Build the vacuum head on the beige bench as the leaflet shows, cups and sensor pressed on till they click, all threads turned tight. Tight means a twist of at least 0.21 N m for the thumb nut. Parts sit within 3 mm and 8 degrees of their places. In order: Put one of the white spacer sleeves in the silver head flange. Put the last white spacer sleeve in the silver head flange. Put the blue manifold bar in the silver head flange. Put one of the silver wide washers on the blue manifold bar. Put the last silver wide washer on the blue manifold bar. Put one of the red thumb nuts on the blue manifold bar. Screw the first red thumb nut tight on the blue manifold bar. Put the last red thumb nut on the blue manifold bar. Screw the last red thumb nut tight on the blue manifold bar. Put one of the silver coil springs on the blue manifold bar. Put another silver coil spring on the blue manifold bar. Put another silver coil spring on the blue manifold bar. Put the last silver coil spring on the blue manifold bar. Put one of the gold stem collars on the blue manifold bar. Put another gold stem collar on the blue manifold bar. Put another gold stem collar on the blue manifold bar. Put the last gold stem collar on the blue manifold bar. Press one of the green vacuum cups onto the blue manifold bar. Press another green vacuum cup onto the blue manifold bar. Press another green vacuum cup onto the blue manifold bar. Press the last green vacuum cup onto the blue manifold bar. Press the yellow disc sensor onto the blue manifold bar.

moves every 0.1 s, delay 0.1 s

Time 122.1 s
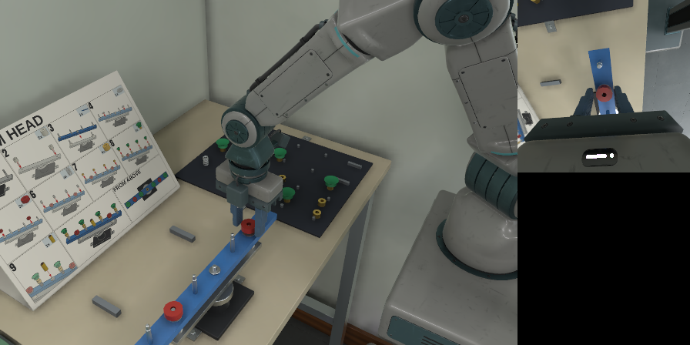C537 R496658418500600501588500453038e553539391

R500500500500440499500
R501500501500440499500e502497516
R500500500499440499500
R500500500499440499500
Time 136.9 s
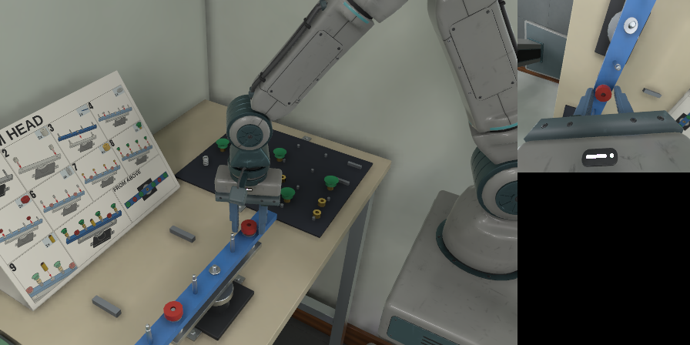C537 R496659418500600501400500499038e555536420

R501500500500440500500
R500500500499441500500
R500500500499449499500
R500500500500462499462
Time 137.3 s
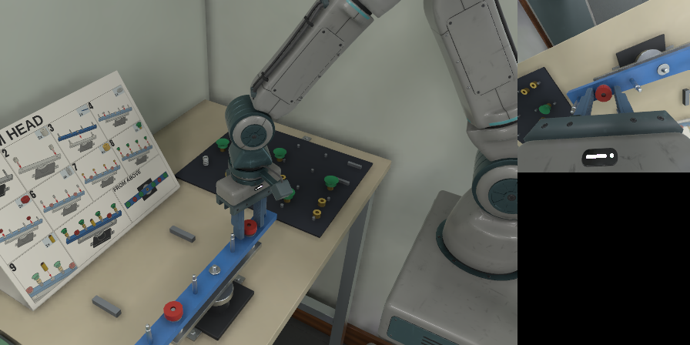C537 R496659418500600501432500426038e556537426

R500500500500491500500
R500500500500519501500
R500500500500542501500
R500500500500554501500
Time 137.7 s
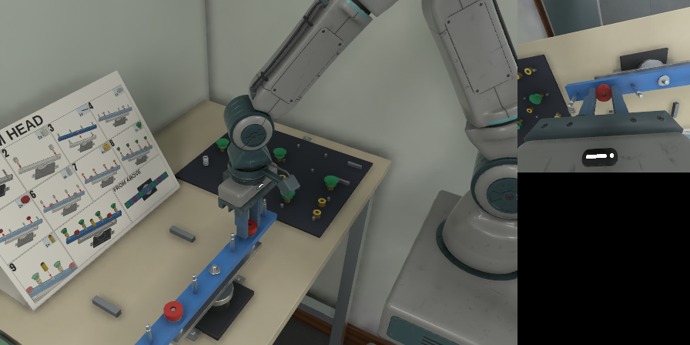C537 R496659418500600501435501424027e556538428

R500500500500560501500e499497480
R500500500501561501500
R500500500501560501500
R500500500501560501500
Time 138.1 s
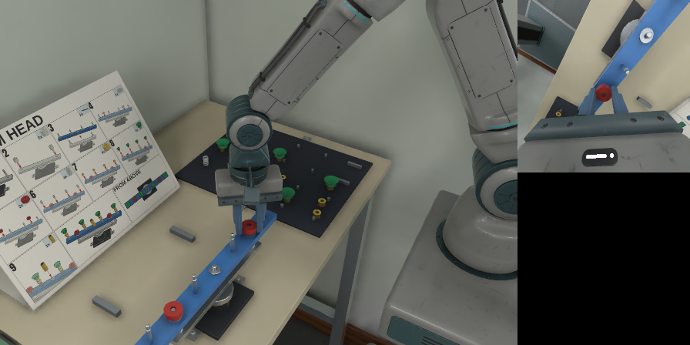C537 R496659418500600501400500495027e555537421

R500500500501560501500
R500500500501560501500
R499500500501560501500
R499500500502560501500
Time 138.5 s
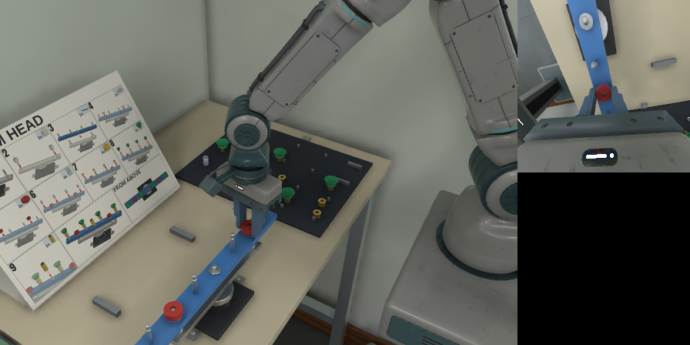C537 R496659418501600500429501571027e555536416

R499500501502560501500
R499500501502560502500
R499500501502560502500
R499500501502560501500
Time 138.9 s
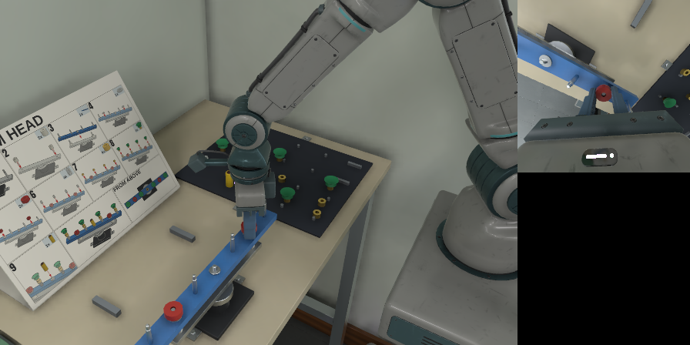C537 R496659418500600500504500600027e554536410

R499500501502561501500e498502479
R499499501502561501500
R499499501502560501500
R499499501502560501500
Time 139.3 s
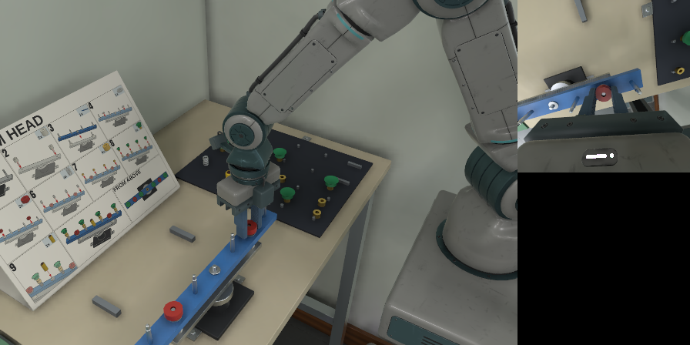C537 R496659418500600500577500563027e554537403

R499499501502560501500
R500499501502560501500
R500499501501560501500
R500499501501560501500
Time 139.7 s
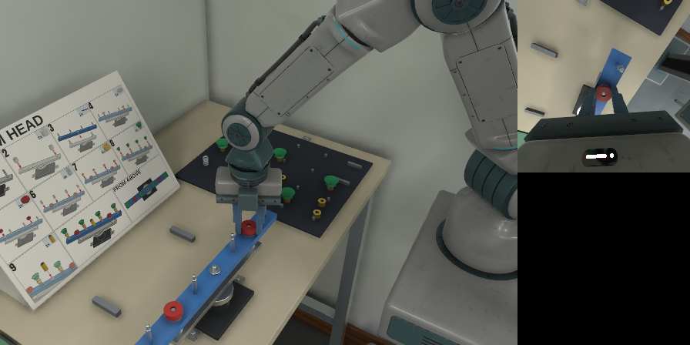C537 R496659418500600500599500486027e553538396

R500499501501560501500e497508475
R500499501502559501500
R500499501502551501500
R500499501502540501500
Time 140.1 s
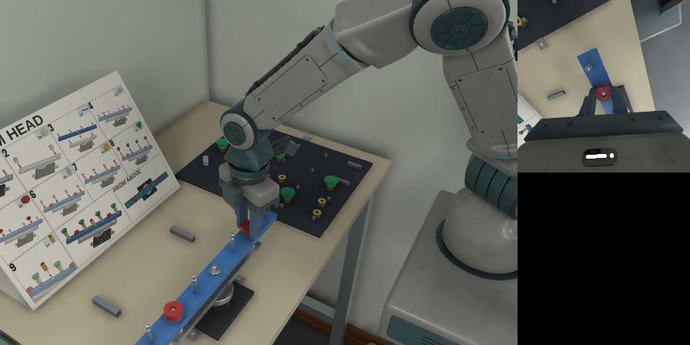C537 R496660418500600500557500418027e552541387

R500499501501523501500
R500498501501510501500
hold
hold
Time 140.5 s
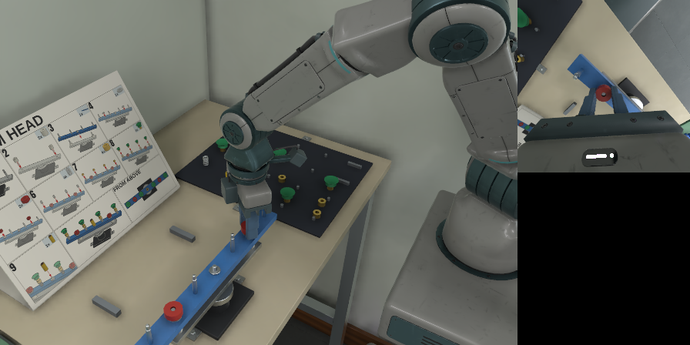C537 R496660418501600500531500405027e551543383

R500499501501485501511
R500499501501470500500
R500499501501455500500
R501500500500446500500
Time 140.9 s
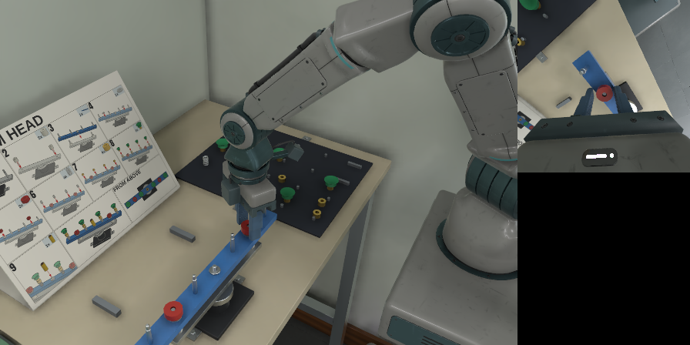C537 R496659418500600501555500416038e551542385

R501500500499441499500
R501500500499440499500
R499500500500440499500
R500500500500440499500
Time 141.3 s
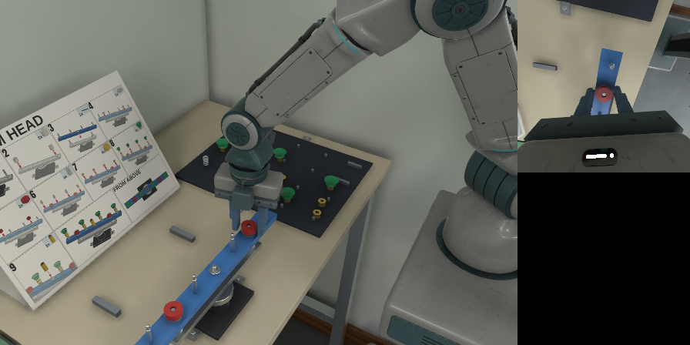C537 R496659418500600501598500482038e553539393

R500500500500440499500
R500500500499440499500
R500500500499440499500e502497515
R501500501499440499500
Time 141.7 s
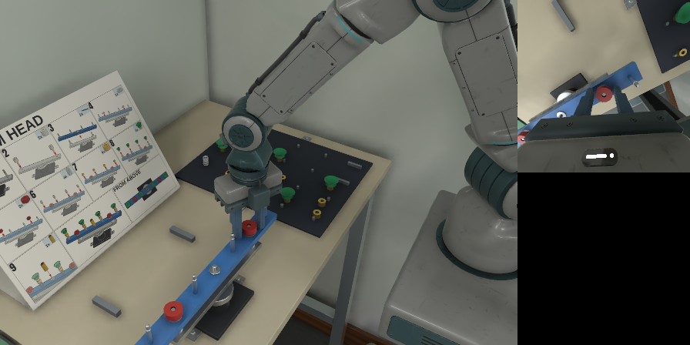C537 R496659418500600501579500561038e554537401

R500500500500440499500
R500500500500440499500
R500500500500440499500
R500500500499440499500
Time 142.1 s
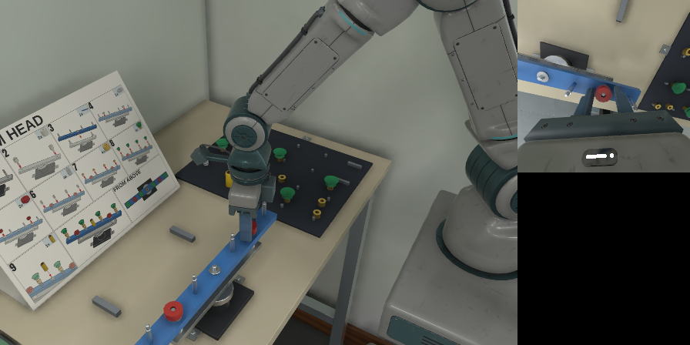C537 R496659418500600501508499600038e554536407

R500500500499440499500
R500500500499440499500
R500500500500440499500
R500500500500440499500
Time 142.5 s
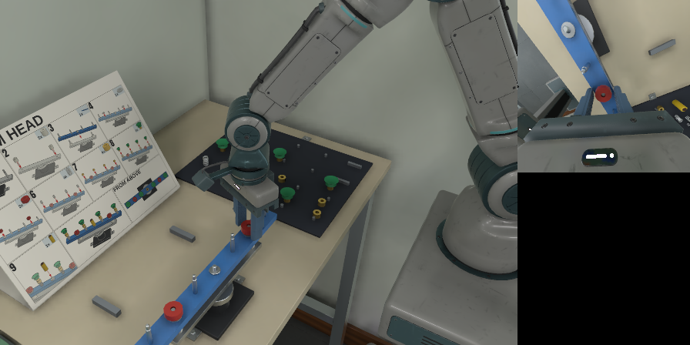C537 R496659418500600501432499573038e555536414

R500500500499440500500e501500513
R500500500499440500500
R501500500500440499500
R500500500500440499500
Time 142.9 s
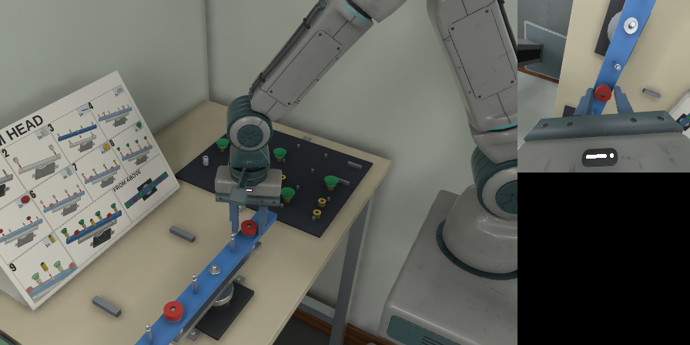C537 R496659418500600501400500499038e555536420

R500500500499440499500
R500500500499441500500
R500500500500449500500
R500500500500460500500
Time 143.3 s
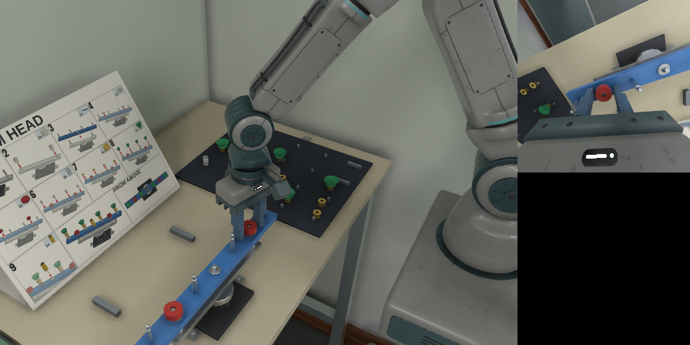C537 R496659418500600501433500426038e555537427

R500500500500477499500
hold
hold
hold
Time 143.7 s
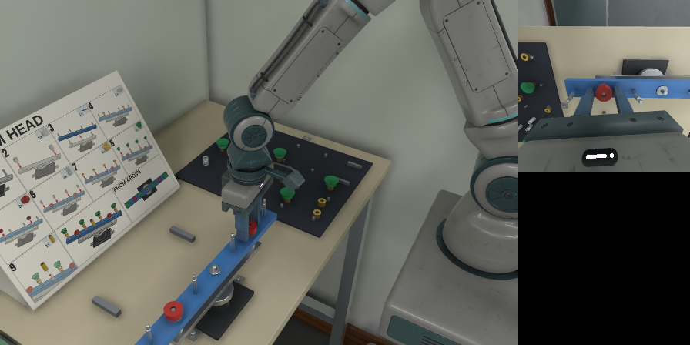C537 R496659418500600501456501410038e555538430

R500500500500514501462
R500500500500530501500
R500499500500547501500
R500499500500556500500
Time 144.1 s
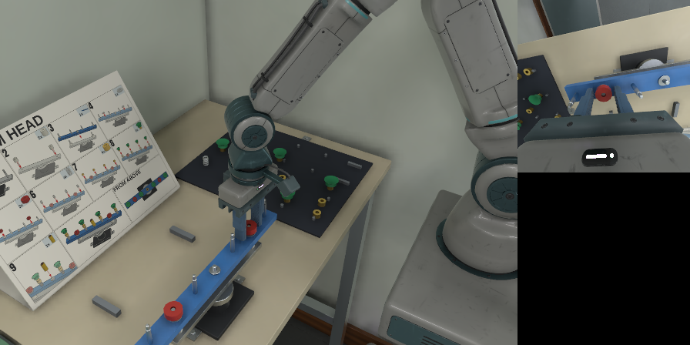C537 R496659418500600501434500425038e555537428

R500500500500561500500
R500501500501562500500e499498479
R500500500501563501500
R500500500501563501500
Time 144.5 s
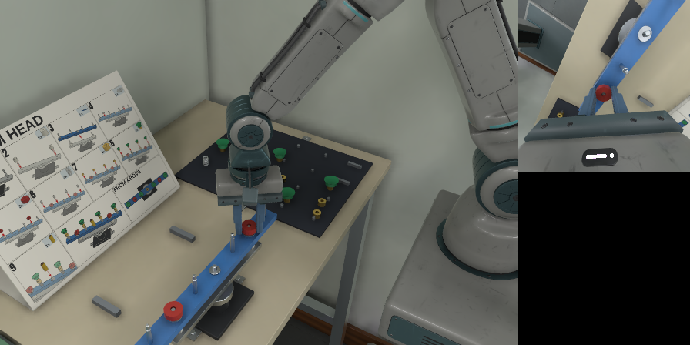C537 R496659418500600501400500499027e555537422

R500500500501562501500
R500500500501562501500
R499500500501562501500
R499500500501563502500
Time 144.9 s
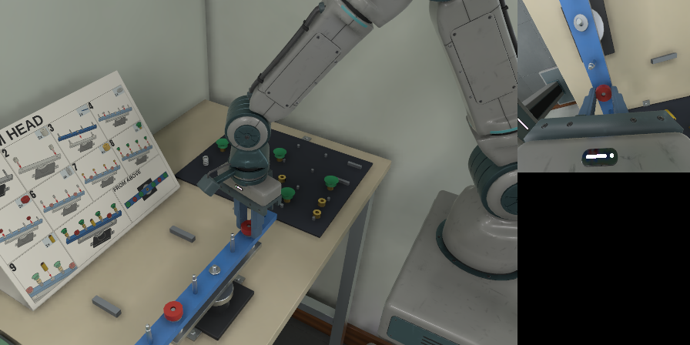C537 R496659418501600501434500575027e555536415

R499500500501563502500
R499500501501562502500
R499500501502562501500
R499500501502562501500e498502478
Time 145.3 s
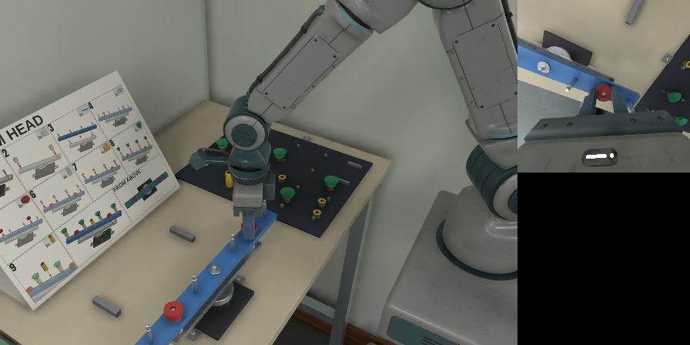C537 R496659418500600500515500599027e554536409

R499500501502563501500
R499500501502563501500
R499500501502563501500
R499500501502561501500
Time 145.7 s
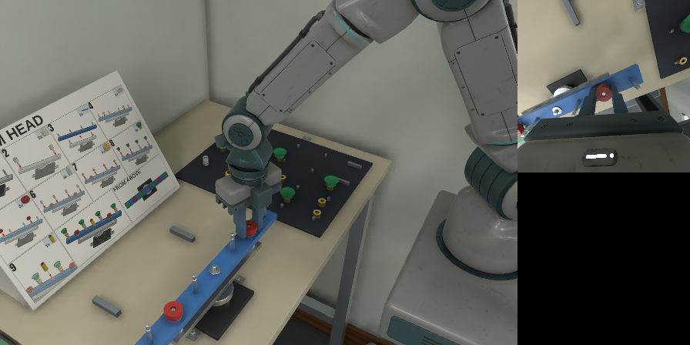C537 R496659418500600499585500553027e553537402

R499500502502557501500
R500500502502552501500
R500500502502541501500
R500499501501531500500
